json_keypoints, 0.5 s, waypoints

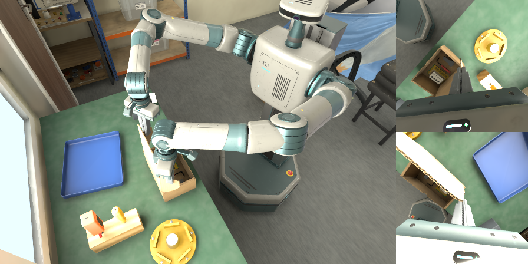R 674 -223 992, 5 -1 -100, 32 -95 3, 2. L 740 19 992, 5 -1 -100, 78 62 3, 2. Base. Camera 951 411 1815, -41 -46 -78, -74 68 -1
{"right": {"points": [667.6, -221.4, 1112.0, 670.0, -212.7, 991.8, 677.0, -233.2, 992.4]}, "left": {"points": [734.5, 20.1, 1112.1, 748.8, 25.5, 992.6, 731.7, 12.1, 991.9]}, "base": [0.0, 0.0, 0.000]}

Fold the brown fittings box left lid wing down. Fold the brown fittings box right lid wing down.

{"right": {"points": [616.0, -181.0, 1091.2, 652.5, -181.6, 976.4, 646.7, -201.1, 976.5]}, "left": {"points": [670.2, 16.5, 1092.1, 706.1, 16.4, 977.1, 700.5, -2.8, 977.1]}, "base": [0.1, 0.0, 0.000]}
